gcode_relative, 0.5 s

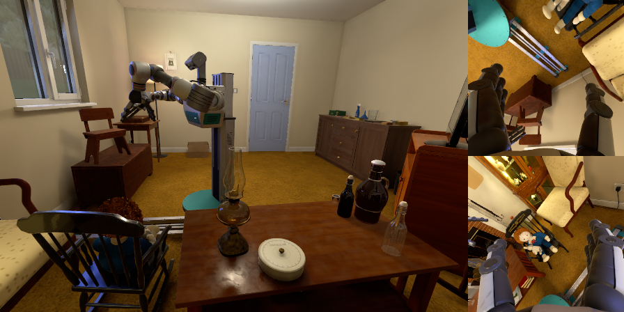R 497 -241 539, 68 60 -42, 37 -78 -51, 126, tips 0 -76 145, 23 74 147, 0 74 147, -23 74 147. L 499 241 537, 8 -30 -95, 96 27 0, 126, tips 0 76 145, 23 -74 147, 0 -74 147, -23 -74 147. Base. Camera 627 1418 652, -50 -82 -28, -86 51 2

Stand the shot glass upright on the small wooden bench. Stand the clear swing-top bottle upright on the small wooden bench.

T2 G91 G1 X0.0 Y0.0 Z0.0 A0.0 B0.0 C0.0 S125.8
M100 (base) -88.0 38.8 12.5
